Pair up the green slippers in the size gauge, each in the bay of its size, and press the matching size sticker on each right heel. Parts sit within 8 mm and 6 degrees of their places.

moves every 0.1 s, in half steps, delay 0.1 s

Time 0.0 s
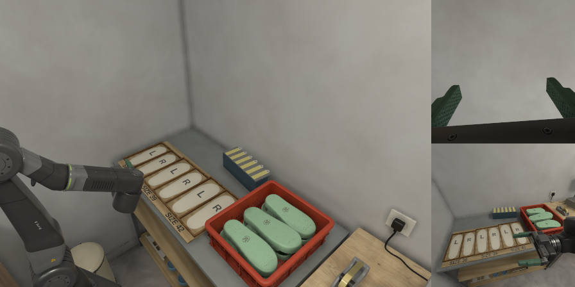C534 R392666461450507586414490451110e372590376

hold
B502499496
B509498485
B517496470
B525493456
B532490445
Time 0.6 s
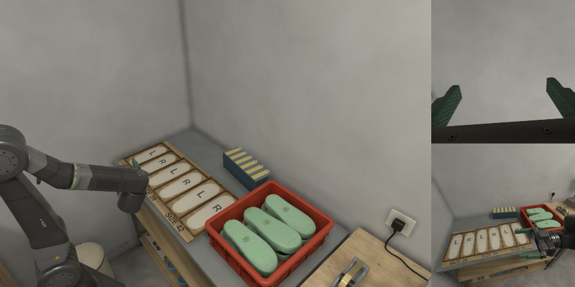C534 R401666463456507589411490456110e374590379

B537488436
B540487429
B541487427
R500500500 B541488428
B538488433
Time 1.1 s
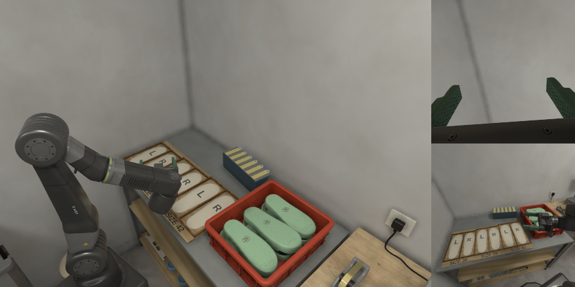C534 R441666465479507598403490480110e393590390

B534489440
B528491450
B521494463
B512497478
hold
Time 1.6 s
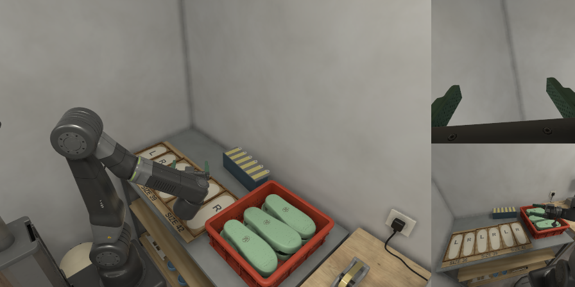C534 R471666461498507600401490498110e411590396

hold
hold
hold
hold
hold
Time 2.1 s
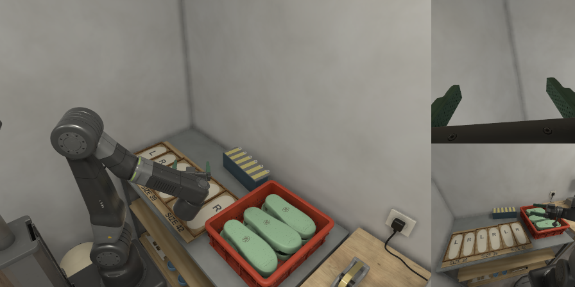C534 R471666460498507600400490499110e412590396

R504506497495494491500
R509512495488486480500
R515518492482478469500
R520524488477474461497
R522528487476470454500
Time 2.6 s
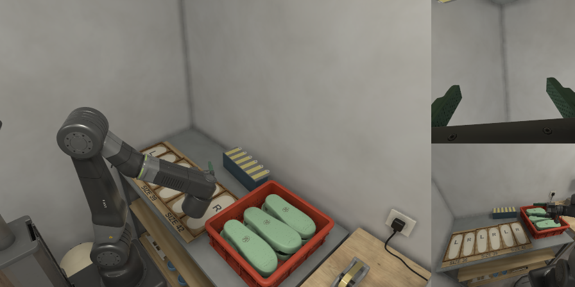C534 R473669459488518598401507487110e415590397

R524528485474466454496
R524528485476464454500
R522528485478462455500
R522528487480460455500
R522528487481460457500
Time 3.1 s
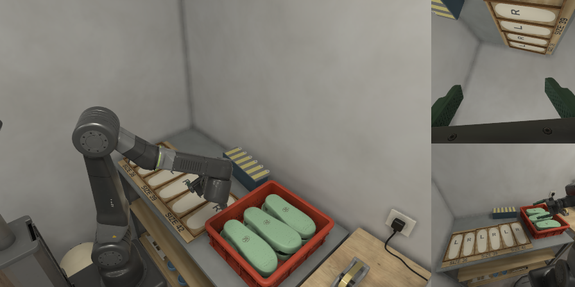C534 R480677454472548583422539452106e422591399

R522528487483458459500
R520526485485456460497
R520526487485454462500
R520524487487452462500
R522526487489450464500
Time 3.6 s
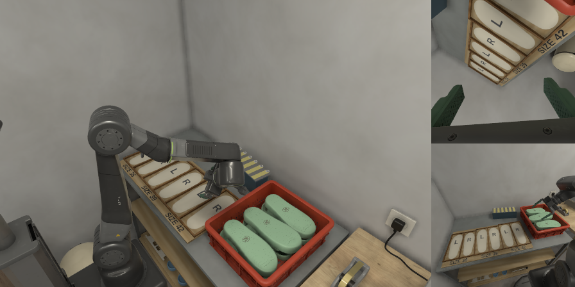C534 R486684451464571561467551421103e428592402

R520526485488448466500
R520524487488448468500
R520524487490448468496
R520524487490446470500
R520524487490444472500
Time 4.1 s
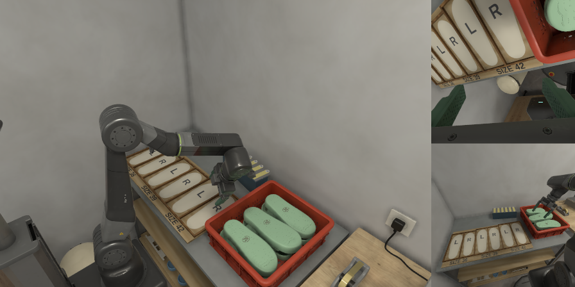C534 R492691447465587535524544414099e433594407

R520524487489444474500
R518524486491444477500
R518524486491444479500
R518524486491442479500
R518522486490442481500
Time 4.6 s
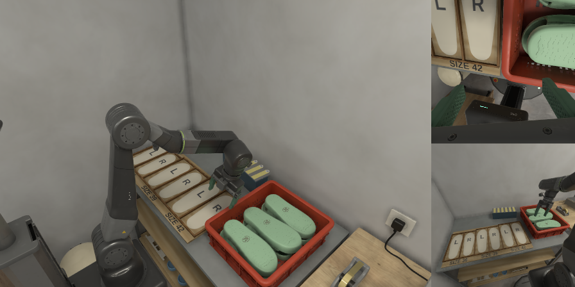C534 R498698443474596509573526437099e436596412

R518522486490442483500
R520522487488442482500
R520524487488440482500
R518522486488440486500
R518522486487442488500
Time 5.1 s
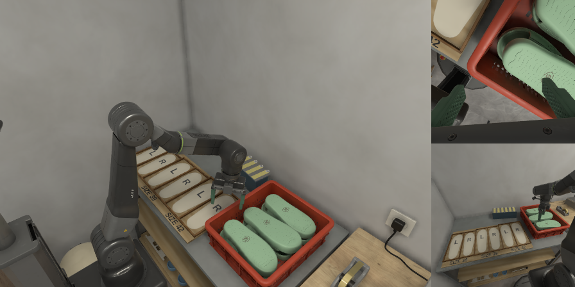C534 R503705439490599489599508485099e437597416

R518522486487442488500
R518522486485440488500
R518522488485440488500
R518522488485442490500
R518524488487450490500
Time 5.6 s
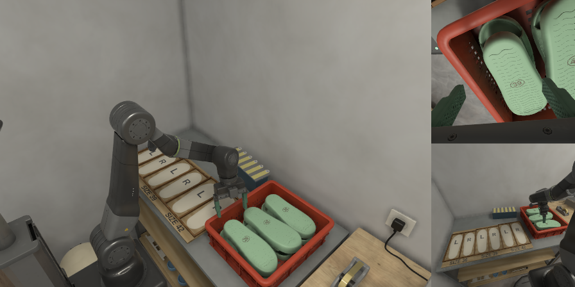C534 R509711436511597476592500540099e437597420

R515526490491460493500
R511528489495476495500
R508526489498490498500
R503516494
hold
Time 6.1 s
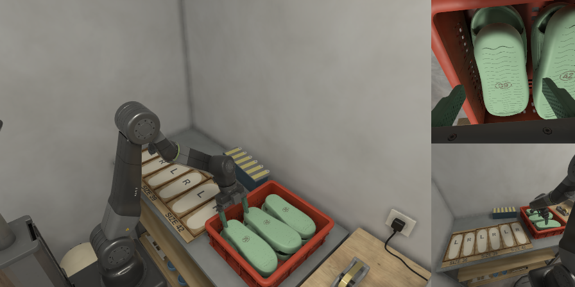C534 R512718433521594474578500562099e440599422

hold
hold
R500498498
hold
R498510500
R496530499498498500500
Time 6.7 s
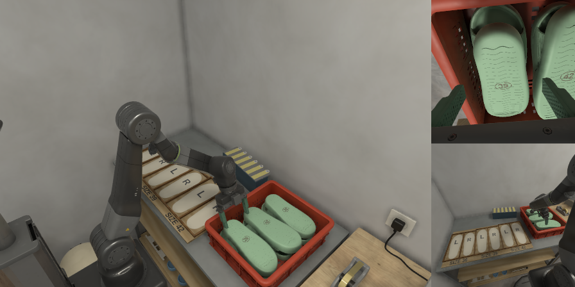C534 R512718433521594474579499562099e441599422

R496544499
R496548497
R499544496
R503538492
R503530492
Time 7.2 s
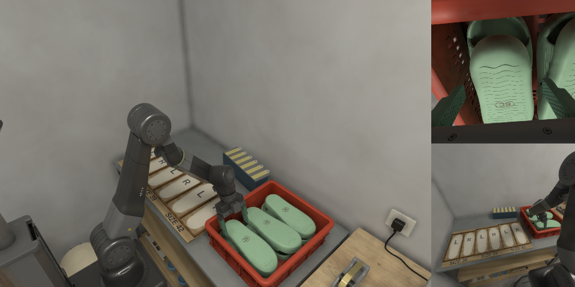C534 R512730433521594473578500562099e447603427

R503526492
R503518494
R501508496
hold
hold
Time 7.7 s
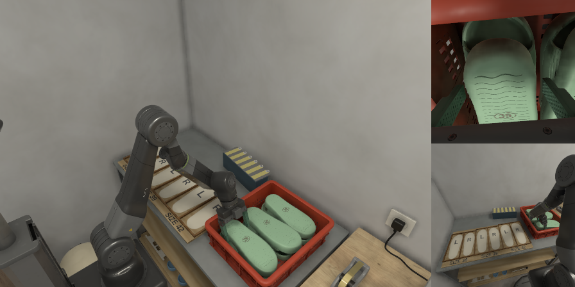C534 R513735432521594473578500562099e452606429

R498498500500500498497
R498498500500500498496
hold
hold
hold
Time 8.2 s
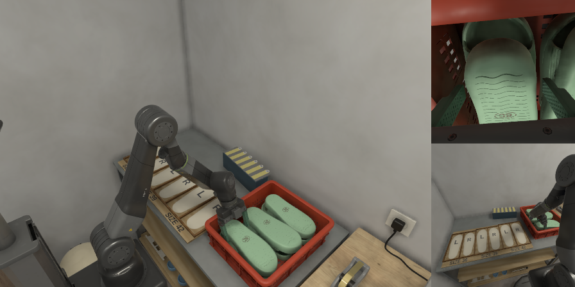C534 R513735432522594473578499562095e451605429

R498498498500500500497
hold
R500500500500500500497
R500500500
R498498500500500500497
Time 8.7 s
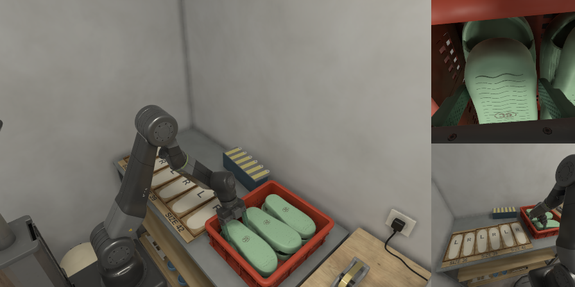C534 R513735432522594473578500562089e451605429

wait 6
R498498498
hold
hold
R501474494496500497500
R503450490493500495500
R506438487491500493500
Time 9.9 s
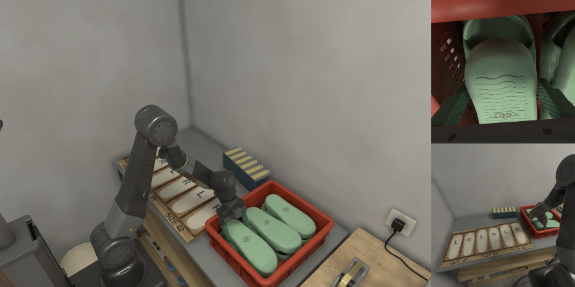C534 R513733431522594472578500563088e450605428

R510436485491500493500
R515432480
R520430474496500497500
R525432467
R527436463500500500500
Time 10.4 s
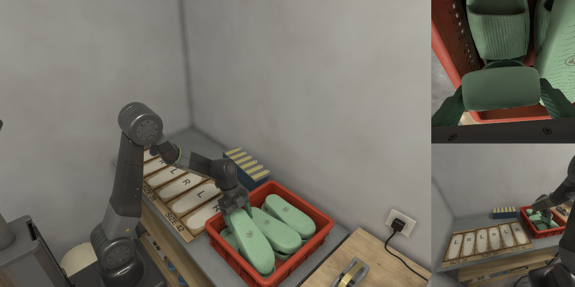C534 R517716427526591467578500563088e441599420

R530442460502502502500
R534446456504500503500
R536450454504500503500
R537454452
R539462449502500502500
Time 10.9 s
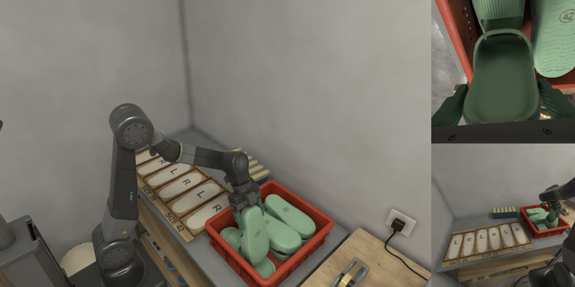C534 R526701415525592469578500562088e438596412

R542468445
R544474443
R546476444
R546476442
R544474443
